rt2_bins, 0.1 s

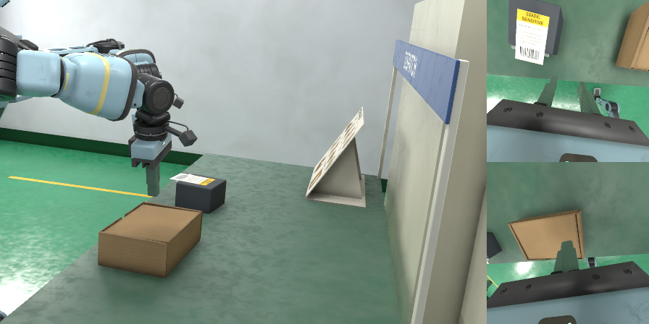R 577 -135 185, 4 18 -98, -10 -98 -19, 0. L 485 264 166, 19 3 -98, -25 -97 -7, 40. Base. Camera 839 -1293 552, -7 97 -24, 99 9 9

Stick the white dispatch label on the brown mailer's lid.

0 129 128 128 130 131 127 255 129 135 126 148 110 102 162 128 128 128
